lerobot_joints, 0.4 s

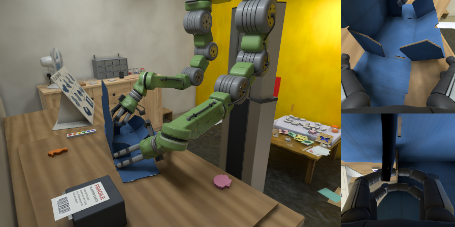R joints -20 -28 59 70 3 -69 -48, 583 -81 69, 71 0 -71, 0 100 1, 0, tips 18 -9 130, 18 5 130, -18 4 129, -18 -6 129. L joints 21 -6 58 30 92 -115 25, 522 153 32, 15 -80 -58, -98 -18 -1, 126, tips 18 101 127, 18 -102 129, -18 -102 128, -18 102 128. Torso joints 772. Base. Camera 719 849 442, -39 -86 -34, -91 42 -2
{"right_j1.pos": -19.5, "right_j2.pos": -28.2, "right_j3.pos": 59.1, "right_j4.pos": 70.2, "right_j5.pos": 3.2, "right_j6.pos": -69.0, "right_j7.pos": -48.2, "right_grip.pos": 0, "right_thumb_x.pos": 17.8, "right_thumb_y.pos": -8.6, "right_thumb_z.pos": 130.2, "right_index_x.pos": 18.4, "right_index_y.pos": 5.2, "right_index_z.pos": 130.2, "right_middle_x.pos": -18.4, "right_middle_y.pos": 3.9, "right_middle_z.pos": 129.2, "right_ring_x.pos": -18.4, "right_ring_y.pos": -6.1, "right_ring_z.pos": 129.4, "left_j1.pos": 21.3, "left_j2.pos": -6.3, "left_j3.pos": 58.3, "left_j4.pos": 30.0, "left_j5.pos": 91.9, "left_j6.pos": -115.2, "left_j7.pos": 24.7, "left_grip.pos": 100, "left_thumb_x.pos": 18.3, "left_thumb_y.pos": 100.6, "left_thumb_z.pos": 127.3, "left_index_x.pos": 18.4, "left_index_y.pos": -102.2, "left_index_z.pos": 128.7, "left_middle_x.pos": -18.4, "left_middle_y.pos": -102.4, "left_middle_z.pos": 128.4, "left_ring_x.pos": -18.4, "left_ring_y.pos": 102.5, "left_ring_z.pos": 128.4, "t1.pos": 771.7, "forward.pos": 0.0, "left.pos": 0.0, "turn_left.pos": 0.0}

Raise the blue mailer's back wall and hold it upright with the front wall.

{"right_j1.pos": -19.6, "right_j2.pos": -28.0, "right_j3.pos": 58.6, "right_j4.pos": 69.9, "right_j5.pos": 2.8, "right_j6.pos": -68.4, "right_j7.pos": -48.4, "right_grip.pos": 0, "right_thumb_x.pos": 18.8, "right_thumb_y.pos": 7.4, "right_thumb_z.pos": 118.4, "right_index_x.pos": 18.4, "right_index_y.pos": -19.8, "right_index_z.pos": 110.3, "right_middle_x.pos": -18.4, "right_middle_y.pos": -18.2, "right_middle_z.pos": 111.2, "right_ring_x.pos": -18.4, "right_ring_y.pos": 15.9, "right_ring_z.pos": 111.4, "left_j1.pos": 20.6, "left_j2.pos": -6.4, "left_j3.pos": 58.0, "left_j4.pos": 30.2, "left_j5.pos": 91.7, "left_j6.pos": -114.1, "left_j7.pos": 24.3, "left_grip.pos": 100, "left_thumb_x.pos": 18.3, "left_thumb_y.pos": 100.6, "left_thumb_z.pos": 127.3, "left_index_x.pos": 18.4, "left_index_y.pos": -102.8, "left_index_z.pos": 128.5, "left_middle_x.pos": -18.4, "left_middle_y.pos": -102.9, "left_middle_z.pos": 127.9, "left_ring_x.pos": -18.4, "left_ring_y.pos": 101.9, "left_ring_z.pos": 127.9, "t1.pos": 771.5, "forward.pos": 0.0, "left.pos": -0.1, "turn_left.pos": 0.0}
